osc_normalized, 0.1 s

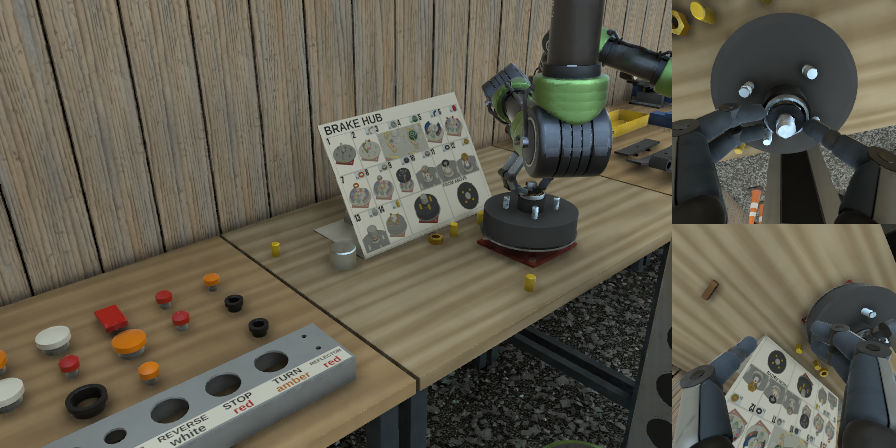R 378 -180 203, 0 0 -100, -80 60 0, 59, tips 0 -39 145, 12 38 146, -12 37 146. L 295 -37 127, -1 -2 -100, -33 -94 2, 37, tips 0 28 129, 12 -27 131, -12 -26 131. Base. Camera -415 961 618, 74 -52 -43, -59 -81 -5

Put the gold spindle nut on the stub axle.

[0.000, 0.000, 0.000, 0.000, 0.000, 0.000, 0.05, 0.000, 0.000, 0.000, 0.000, 0.000, 0.000, 0.000, 0.000, 0.000, 0.000, 0.000, 0.000, 0.000, 0.000, 0.000, 0.35, 0.000, -0.007, -0.004, 0.000, 0.000, 0.000, 0.000, 0.000, 0.000, 0.000, 0.000, 0.000]
